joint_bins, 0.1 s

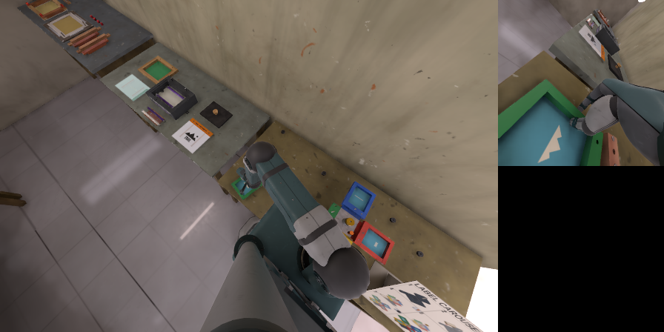R joints -72 89 93 -39 -9, 202 457 817, 9 -2 -100, 20 98 0, 4, tips 15 33 124, 16 60 125, 6 44 70. Torso joints 928. Base. Camera -18 210 1853, 27 24 -93, 66 -75 0

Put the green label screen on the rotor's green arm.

128 127 129 128 128 0 128 128 128 128 128 128 128 128 128 128 128 128 128
